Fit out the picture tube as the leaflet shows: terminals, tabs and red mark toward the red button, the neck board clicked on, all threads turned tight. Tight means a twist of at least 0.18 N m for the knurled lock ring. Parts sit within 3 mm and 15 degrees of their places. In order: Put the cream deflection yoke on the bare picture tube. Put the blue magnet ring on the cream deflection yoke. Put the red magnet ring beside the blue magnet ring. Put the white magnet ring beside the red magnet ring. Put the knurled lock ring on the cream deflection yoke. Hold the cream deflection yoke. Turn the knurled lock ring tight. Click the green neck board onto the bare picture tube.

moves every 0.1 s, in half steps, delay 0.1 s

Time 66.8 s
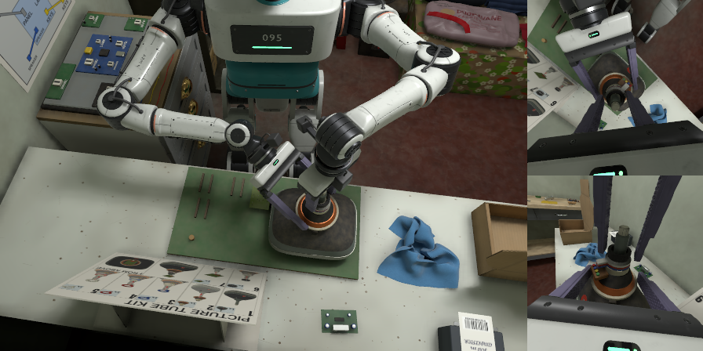C564 R531720330571542443437500422106e410689385 L529705331500600500565500576052e584653379

L500498500500390500500
L500500500500390500500
L500500500500390500500
L500500500498390500500e502484508
L500500500498390500500
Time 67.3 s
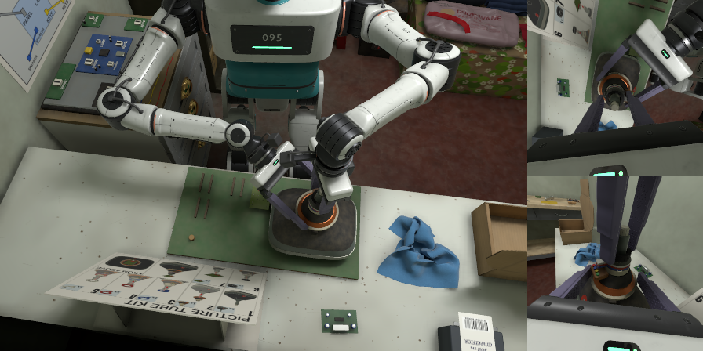C564 R531720330571542443437500422106e410689385 L529704331500600501467500595052e584651380

L500500502500390500500
L500500500500390500500
L500500500500390500500
L500500500500390500500e498482508
L500500500500390500500
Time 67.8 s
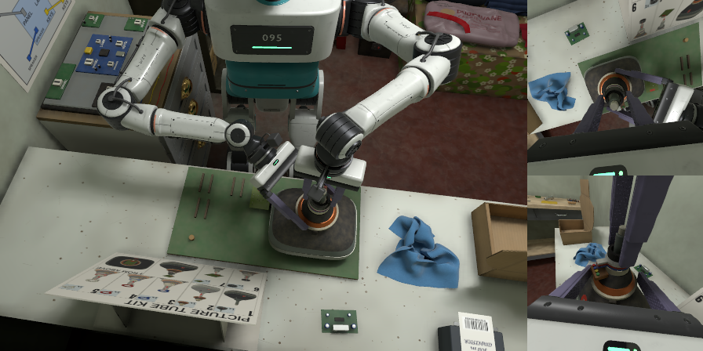C564 R531720330571542443437500422106e410689385 L529704331500600500402500520052e584647382

L500498500500390500500
L500500500500390500500
L500500500500390500500
L500500500500390500500
L500498500500398500500e492480510
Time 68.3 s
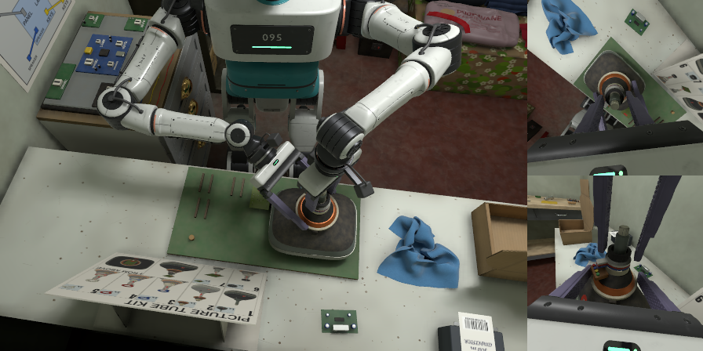C564 R531720330571542443437500422106e410689385 L529704331500600500433500426052e583643383

L500498500500438500500
L500500500500478500500
hold
L500500500500500500460
L500500500500500500460
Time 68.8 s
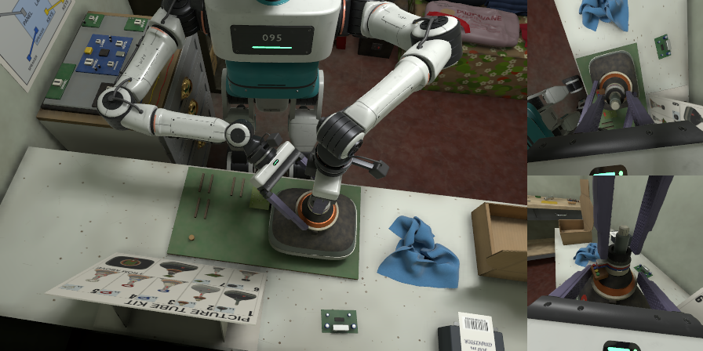C564 R531720330571542443437500422106e410689385 L529704331500600500477500403052e582640385

L500500500500500500460
hold
hold
L500500500500502500490
L500500500500508500490
L500500500500546500490
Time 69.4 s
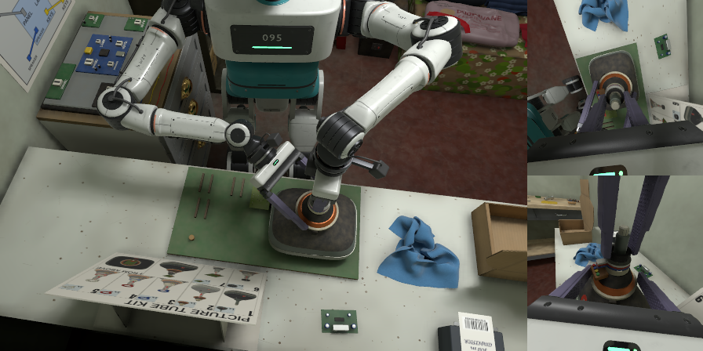C564 R531720330571542443437500422106e410689385 L529704331500600500475500403041e582640385

L500500500500588500500
L500500500500606500500
L500500500500610500500
L500500498500610500500
L500500498500610500500
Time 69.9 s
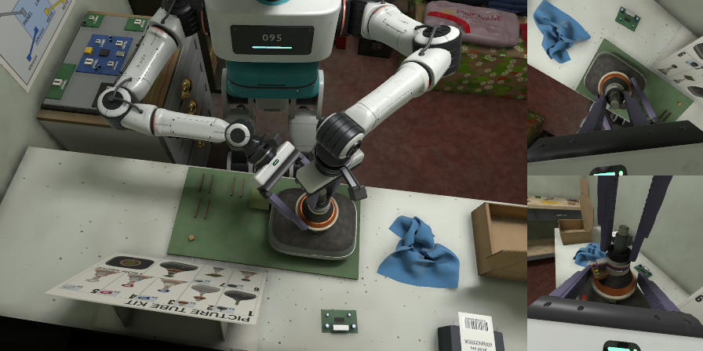C564 R531720330571542443437501422106e410689385 L529704331500600500411500455041e583644383

L500500500500610502500
L500500500500610502500e506508498
L498500500500610500500
L498500500500610500500
L498500500500610502500
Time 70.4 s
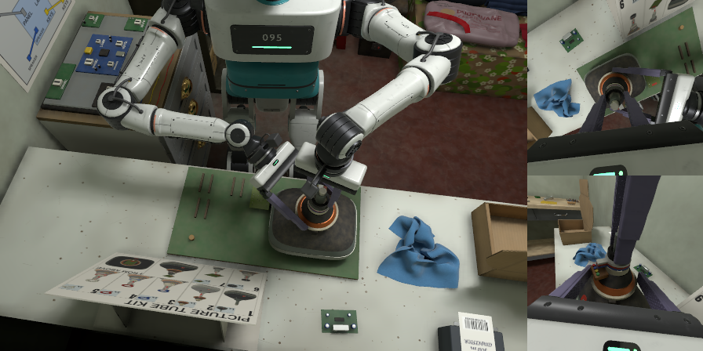C564 R531720330570542443437501422106e410689385 L529704331501600500415501553041e584647382

L498500500500610502500
L496500500500610502500
L496500500502610500500
L496500500502612500500
L496500502502612502500
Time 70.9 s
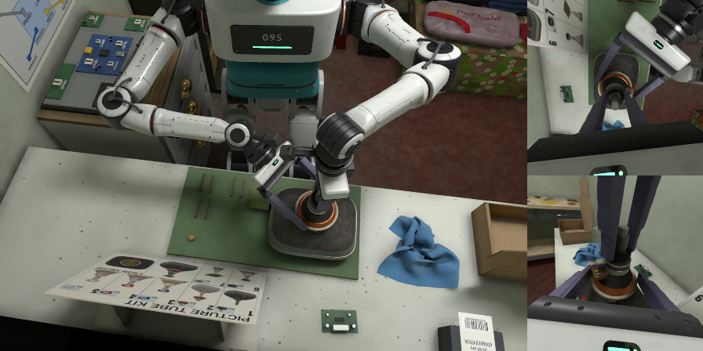C564 R531720330571542443437501422106e410689385 L530704331501600500503500600041e584651380

L496500502502610502500e500506498
L496500502502610502500
L496500502502610500500
L496500504502610500500
L498500504502610500500
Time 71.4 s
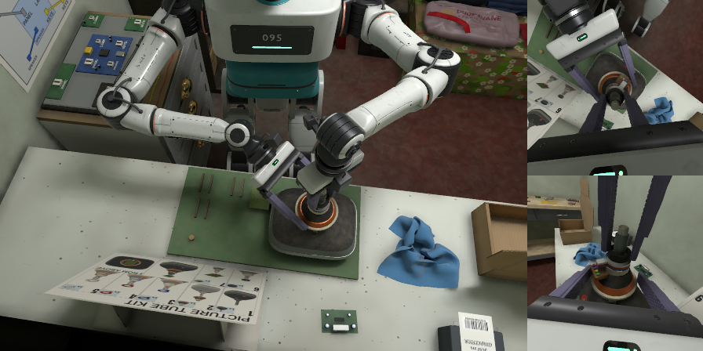C564 R531720330571542443437501422106e410689385 L529705331500600499588500548041e585654379

L498500504502612500500
L498502504502612500500
L498500504502602500500
L498500504502564498500
hold
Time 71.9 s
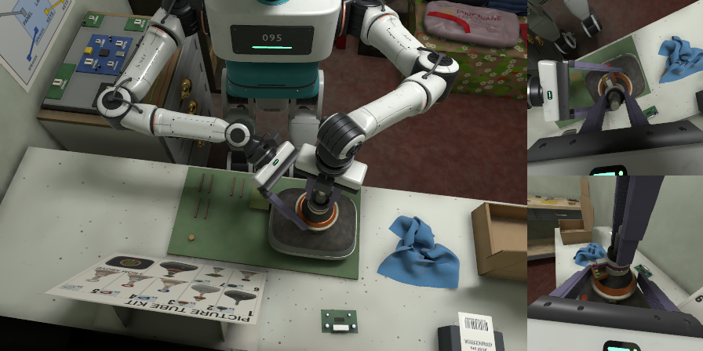C564 R531720330571542443437500422106e410689385 L529705331499600499589500455041e585657378

L500500502502504500500
hold
hold
L500500502500500498510
hold
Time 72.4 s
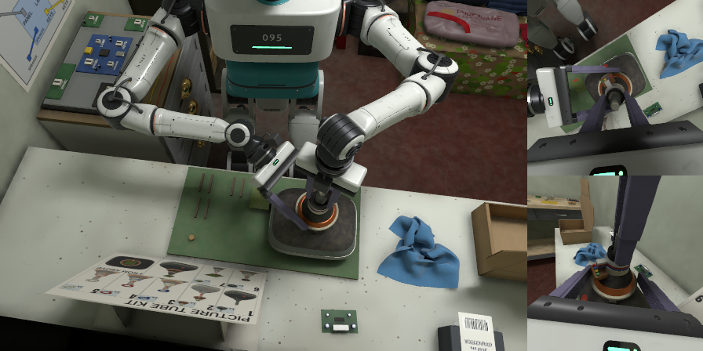C564 R531720330571542443437501422106e410689385 L529705331500600500587500451041e585657378

hold
hold
hold
L500500500
L500500500500492500500
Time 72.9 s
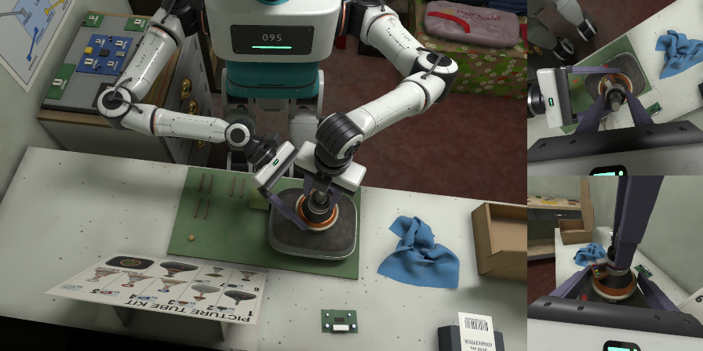C564 R531720330571542443437500422106e410689385 L529705331500600500587500451051e584657378

L500500500500454500500e502490504
L500500500500412500500
L500500500500392500500
L500500500500390502500
L500500500500390502500
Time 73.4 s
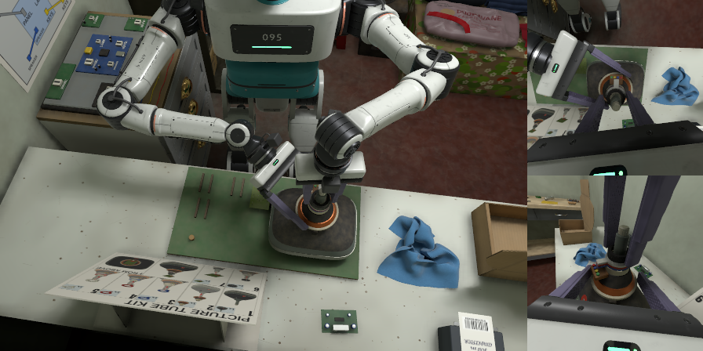C564 R531720330571542443437500422106e410689385 L529705331500600500599500514051e584655378

L500500500500390500500
L500500500500390500500e498486504
L500500500500390500500
L502500500500390500500
L500500500500390500500
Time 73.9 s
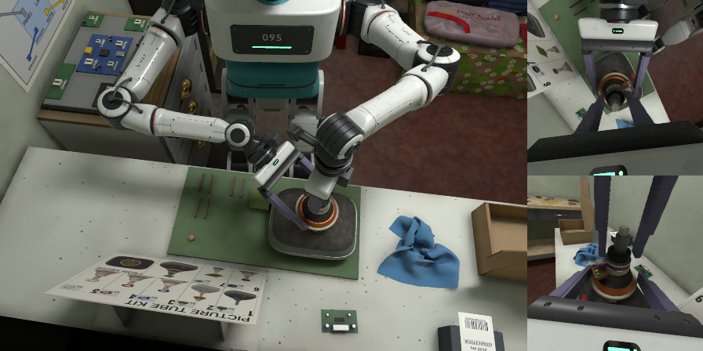C564 R531720330571542443437500422106e410689385 L529705331500600500538500592051e584653380

L500500500500390500500
L500500500500390500500
L500500500500390500500e498484506
L500500500498390500500
L500498500498390500500
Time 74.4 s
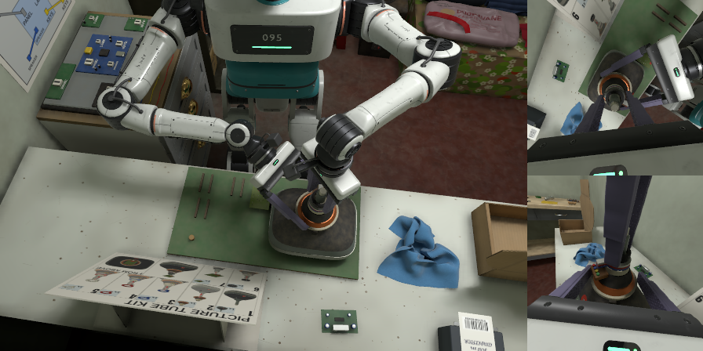C564 R531720330571542443437500422106e410689385 L529705331500600500440500580051e584650380

L500500500500390500500
L500500500500390500500
L500500500500390500500
L500500500500392500500e496482508
L500500500500390500500
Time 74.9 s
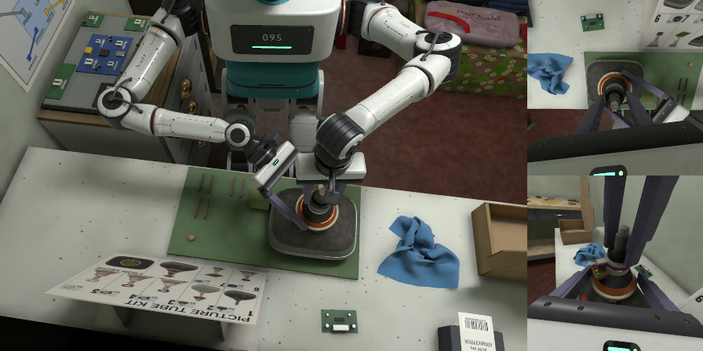C564 R531720330571542443437500422106e410689385 L529705331500600500401500489051e584647382

L500500500500390500500
L500500500500390500500
L500500500500390500500
L500500500500398500500
L500498500500436500500
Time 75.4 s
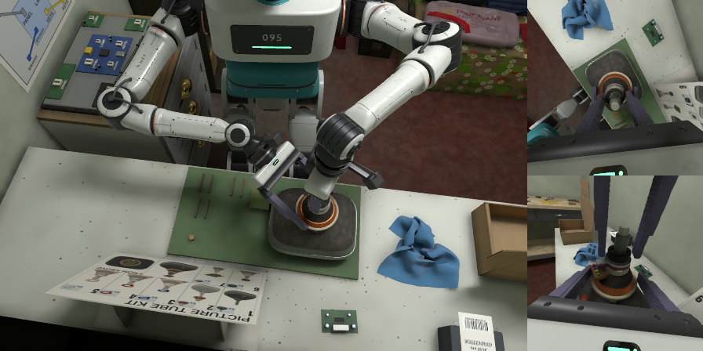C564 R531720330571542443437500422106e410689385 L529705331500600500458500409051e583643384

hold
hold
L500502500500500500460
L500502500500500500460
L500500500500500500460
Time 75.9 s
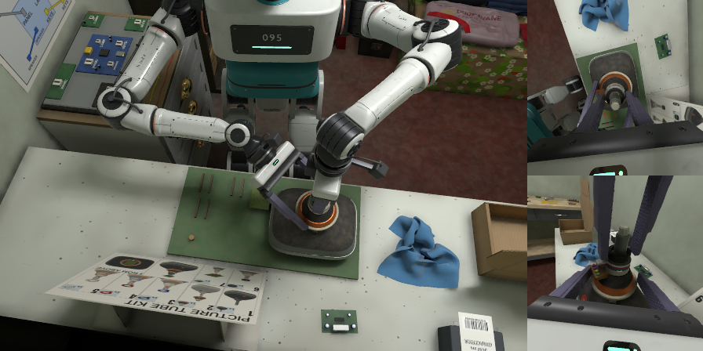C564 R531720330571542443437500422106e410689385 L529705331500600500476500403051e582642384

hold
L500500500500500500490
L500500500500500500490
L500500500500508500490
L500500500500546500500e500500500
L500500500500588500500
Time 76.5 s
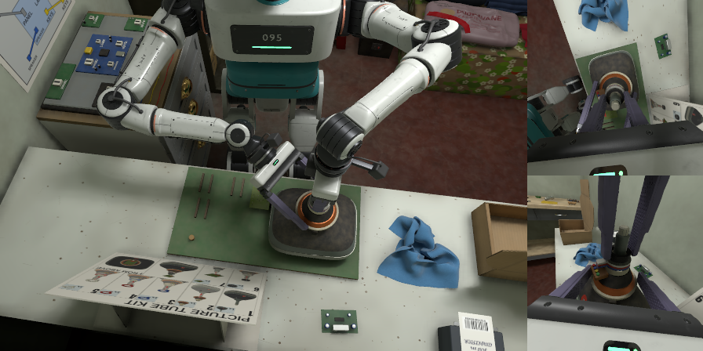C564 R531720330571542443437500422106e410689385 L529705331500600500474500403041e582642384

L500500500500606500500
L500500500500610500500
L500500500500610500500
L500500500500610500500
L500500500500610502500
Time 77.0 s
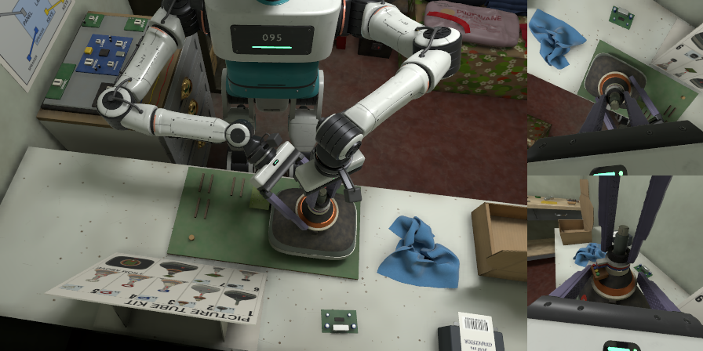C564 R531720330571542443437501422106e410689385 L529705331500600500407500464041e583645383

L498500500500610502500
L498500500500610500500
L498500500500610502500e500506496
L498500500502610502500
L498500500500610502500
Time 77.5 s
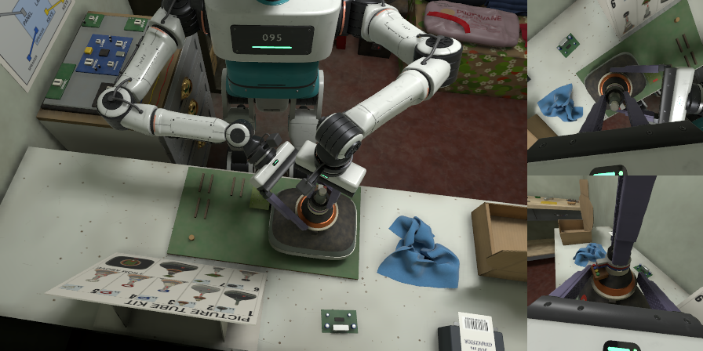C564 R531720330570542443437501422106e410689385 L529705331500600500421500562041e584649381

L496500500500610502500
L496500500502610500500
L496500500502612500500
L496500502502612502500
L496500502502610502500
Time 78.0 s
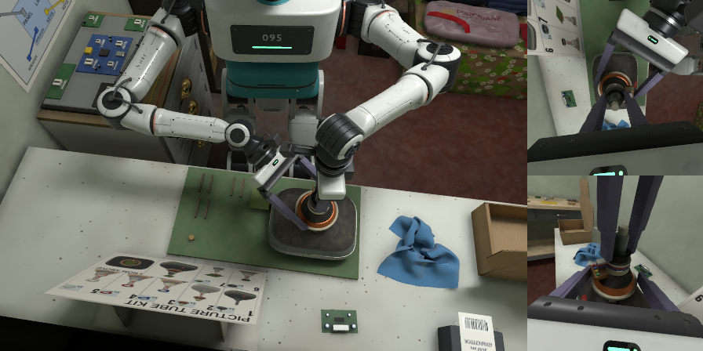C564 R531720330571542443437501422106e410689385 L530705331501600499513500599041e585652380

L496500502502610502500
L496500502502610500500e498504498
L496500504502610500500
L498500504502612500500
L498500504502612500500
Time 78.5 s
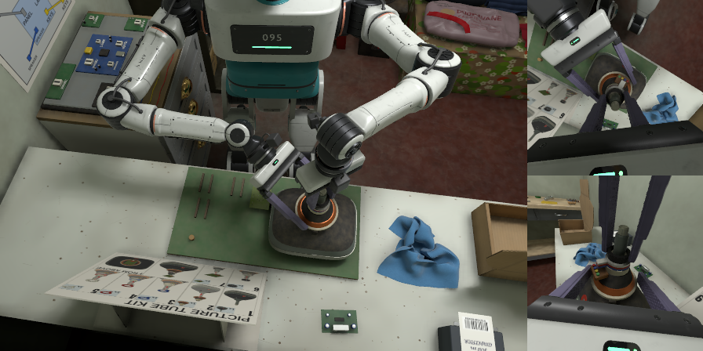C564 R531720330571542443437501422106e410689385 L529705331500600499592500539041e585655379

L498500504502610500500
L498500504502602498500
L498500504502564498500
L500500502502524498500
hold
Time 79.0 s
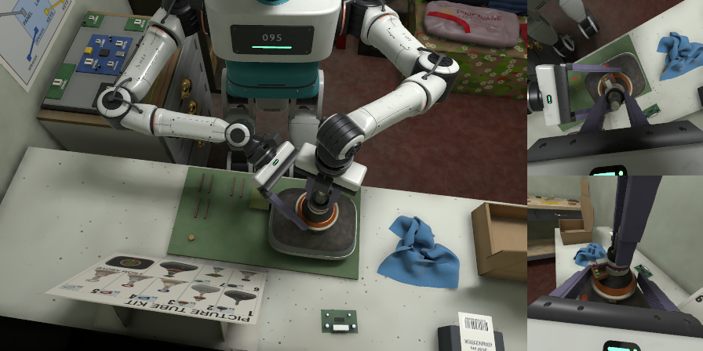C564 R531720330571542443437501422106e410689385 L529705331500600499588500453041e585657378

hold
hold
hold
L500500502502500500511
hold
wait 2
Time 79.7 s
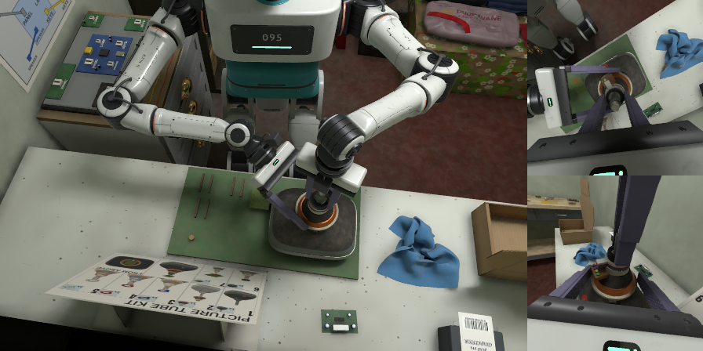C564 R531720330571542443437501422106e410689385 L529705331499600500587500451052e585657378

hold
L500500500
L500500500500476500500
L500500500500434500500
L500500500500404500500e500486504
L500500500500396500500
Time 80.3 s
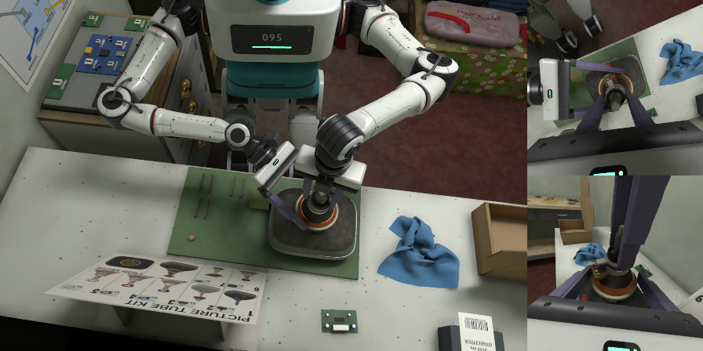C564 R531720330571542443437501422106e410689385 L529705331500600500596500472052e585657378

L500498500500396500500
L502500500500396500500
L500500500500396500500
L500500500500396500500
L500500500500394500500
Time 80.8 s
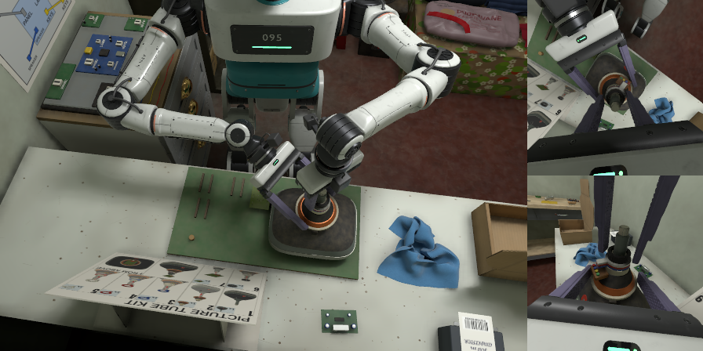C564 R531720330571542443437501422106e410689385 L529705331500600500577500564052e585654379

L500500500500394500500
L500500500500396500500e498486504
L500500500500396500500
L500500500500396500500
L500500500500396500500
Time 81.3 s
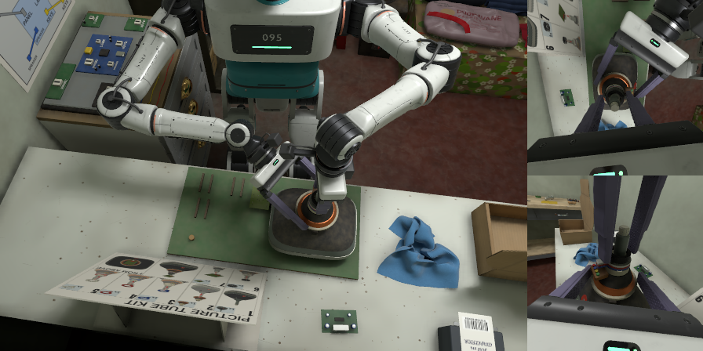C564 R531720330571542443437500422106e410689385 L529705331500600500489500599052e584651380

L500500498500396500500
L500500500498396500500
L500500500498396500500e498482506
L500500500500394500500
L500500500500394500500
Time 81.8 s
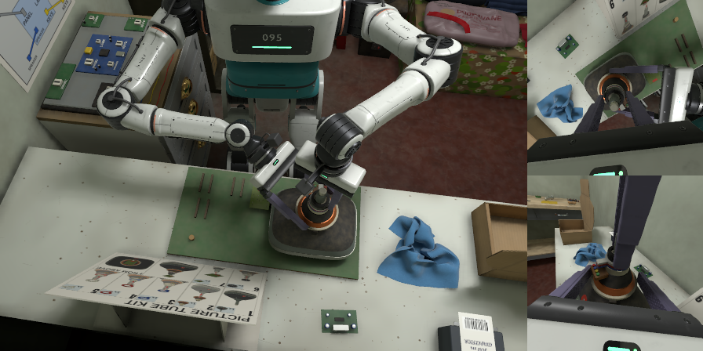C564 R531720330571542443437500422106e410689385 L529705331500600500411500546052e584649381

L500500500500396500500
L500500500500420500500
L500500500500462500500
L500500500500490500500
L500500500
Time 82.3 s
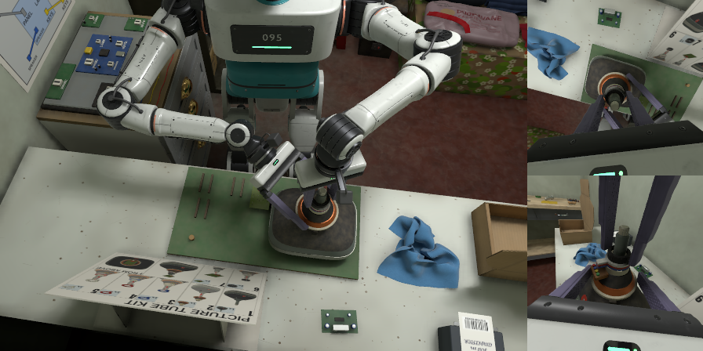C564 R531720330571542443437500422106e410689385 L529705331500600500404500471052e584646382

L500500500500500500460
L500500500500502500460
L500500500500502500460
hold
L498500500500500500490
L498500500500500500490
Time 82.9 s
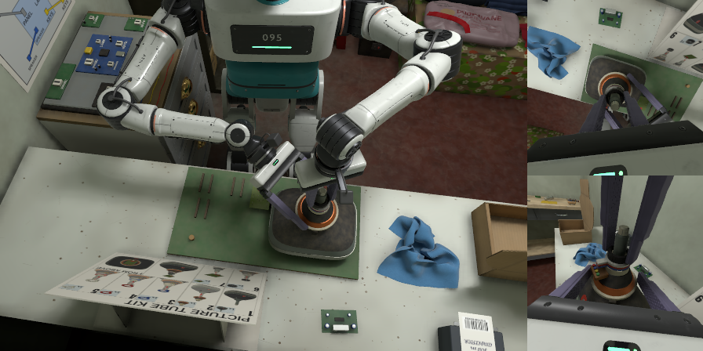C564 R531720330571542443437500422106e410689385 L529705331500600500404500471041e584646382

L498500500500524500490
L498500500500566502500
L500500500500596502500
L498500500500604500500e502508498
L498500500500604500500
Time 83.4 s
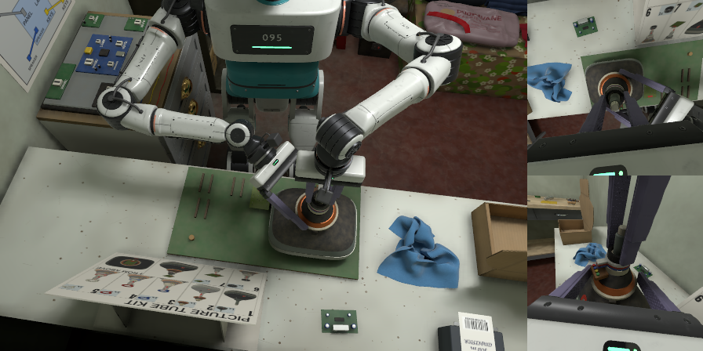C564 R531720330570542443437500422106e410689385 L529705331500600500403500523041e584648381

L498500500502606502500
L498500500502606502500
L496500502500606502500
L496500502500606502500
L496500502502606502500
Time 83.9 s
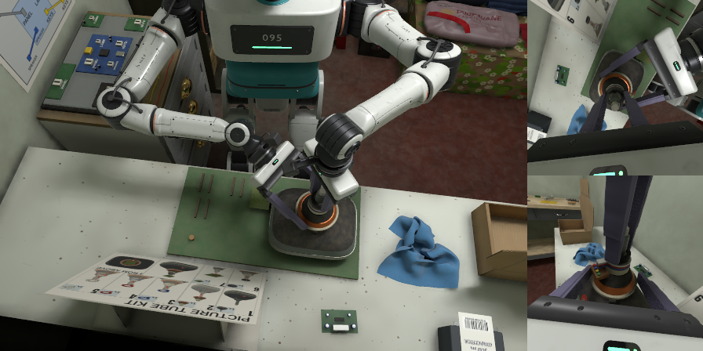C564 R531720330570542443437500422106e410689385 L530705331501600499465501594041e584651380

L496500502502606502500e500506496
L496500502502606502500
L496500502502606502500
L498500502502606502500
L498500502502606500500
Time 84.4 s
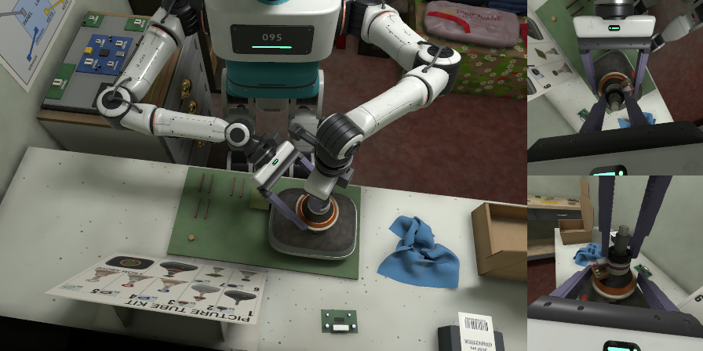C564 R531720330571542443437500422106e410689385 L529705331500600499560500580041e585653379

L498500502502606500500
L496500502502590500500
L498500502502562500500
L498500502502544500500
L498500502502538500500
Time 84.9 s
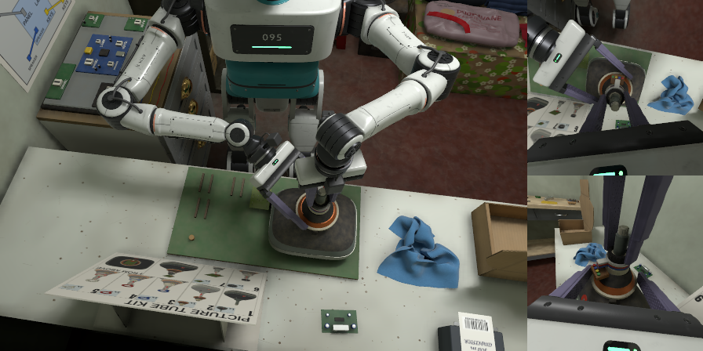C564 R531720330571542443437501422106e410689385 L529705331500600499599500511041e585656378

L498500502502538500500
L498500502502538500500
L498500502502530500500
hold
L498500502500506500500
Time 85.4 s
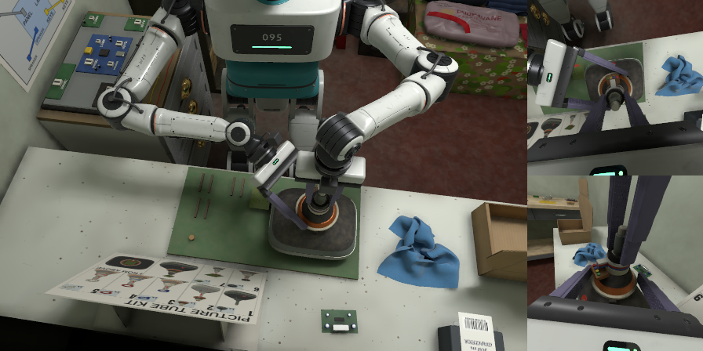C564 R531720330570542442436500423106e410689385 L529705331500600500599500485041e584657378

hold
hold
R502500500500496500522 L498502502500502502519
hold
hold
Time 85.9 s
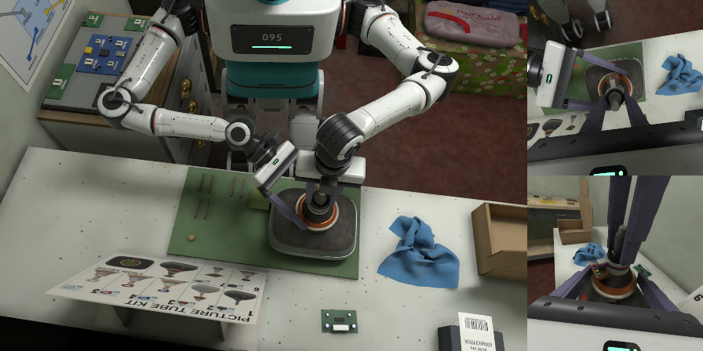C564 R531720330570542442436500423106e410689385 L529705331500600499599500485041e585657378

R502500500
hold
L502500500
hold
hold
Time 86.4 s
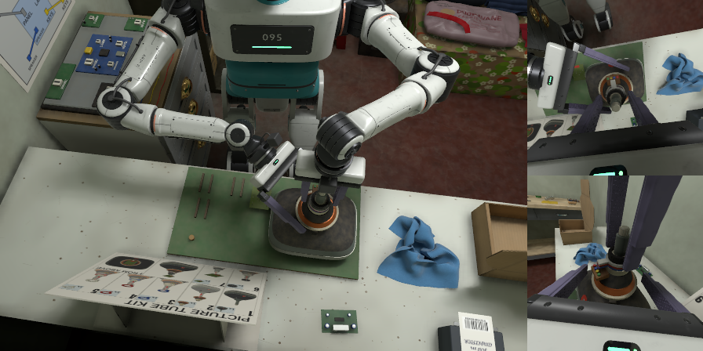C564 R531720330571542443437500422128e410689385 L529705331500600500599500484060e585657378

R490496508500498502500 L500486500502496498500
R479490519502496504500 L500466502506488498500e480472505
R459482533504494506500 L502442504510476500500e470450511
R442478548506490508500 L506426504514464500500e459436517
R426484555508484512500 L518434505520448501500e463446515
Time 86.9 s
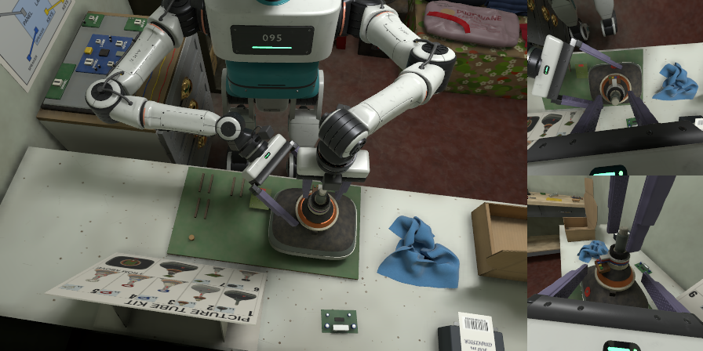C564 R525717335571545447440500420128e405684388 L530696332500600506600500497060e581651379

R416498557513480518460 L528454503524436505500e476474507
R418514547515476522460e444432554 L534480501524436507500
R425524539515474524460e457472543 L534500501522442509500
R427542535513470528500 L536512499522442511500
R429564532513464532460 L540518497523436515500
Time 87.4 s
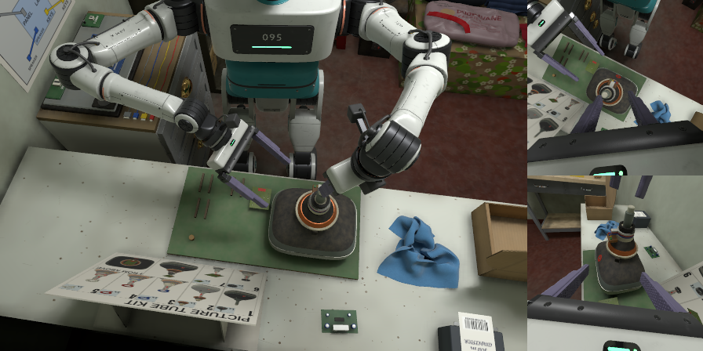C564 R503719348571563467458500409111e389669401 L537689332485596523586501551060e578646381

R445580526513464532480 L542522495521432517500
R469588517509470528500 L544522492517430521500
R486580510505480520500 L544522490515430524500
R494558504502488514500 L544522488511430526500
R498532502502494508500 L542522487507430528500
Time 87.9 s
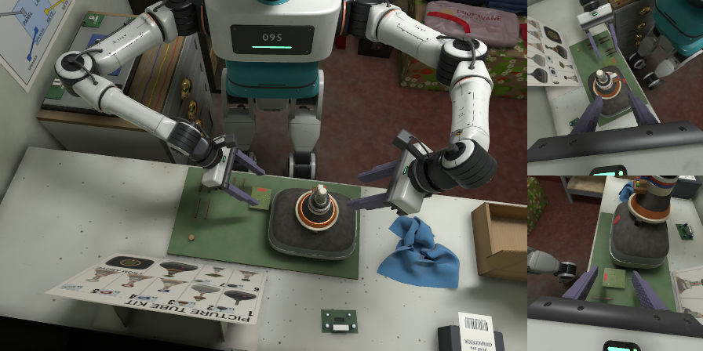C564 R493740353560580490482501402080e389674400 L549695330453586519538500593060e600654385

L541518485505432528500e601534575
R500502500 L538514487503444524500e578526569
L526510491501462516500
L514506494498478508500
L506504496
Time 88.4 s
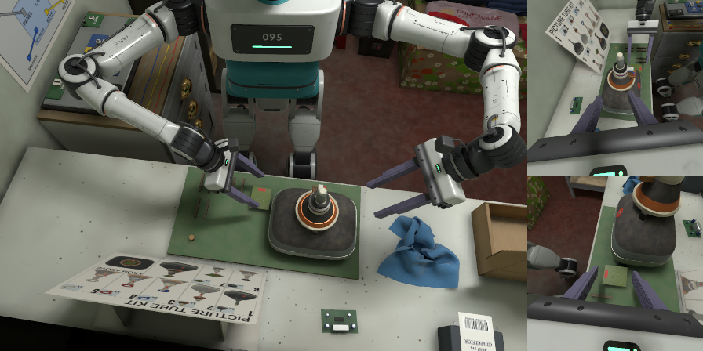C564 R493742353558581491484501401080e391675398 L558699327433574492488500599060e624663402

hold
hold
hold
R504512498
R508524498498500500500
R512538496
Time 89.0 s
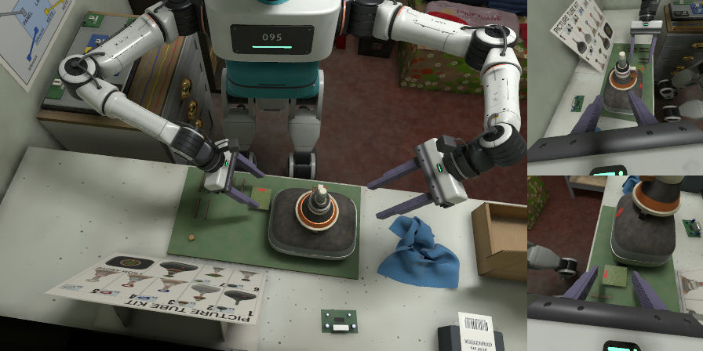C564 R493743353558581491484501401080e391676398 L558699327433573490486500599060e625663404

R514542496
R512536496
R508526498e512504490 L500500500500500502500
R506516500498500500500
R504508500
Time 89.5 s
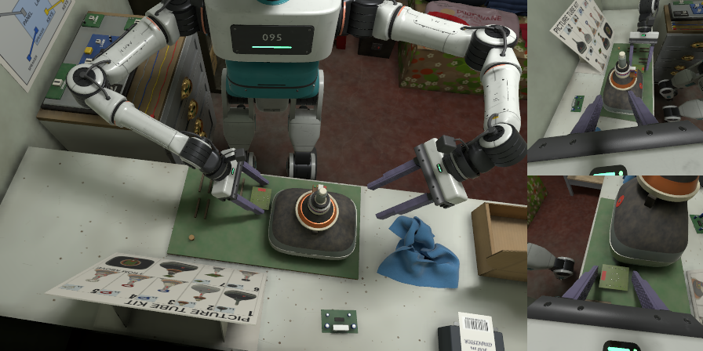C564 R496753352558581491484500401080e394679395 L558699327432573490486500599060e625664404

hold
hold
R498500500500500500460
R498500500500500500460
R500500500500500500460
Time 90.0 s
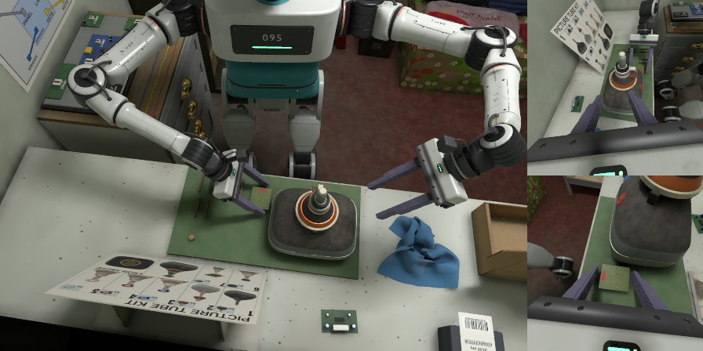C564 R497754352558581490484499401080e395680395 L558699327432573490486500599060e625664404

R500500500500500500460
R500500500500500500490
R500500500500500500490
R500500500500500500490
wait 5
R500484500
R500464500
R500436500
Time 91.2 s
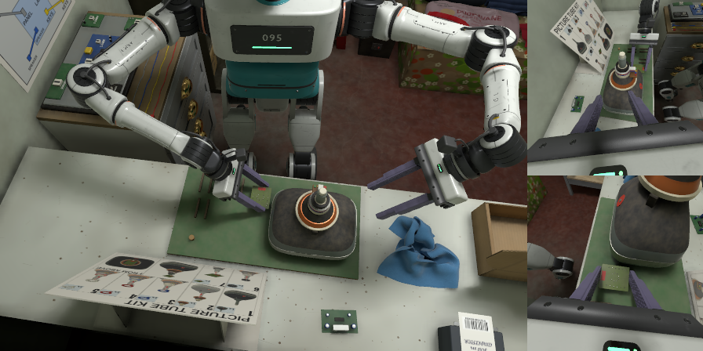C564 R497751352558581490484499401065e394679395 L558699326432573490486500599060e625664404

R500414500
R502396500
R500392498
R500392494e506450504
R500392488
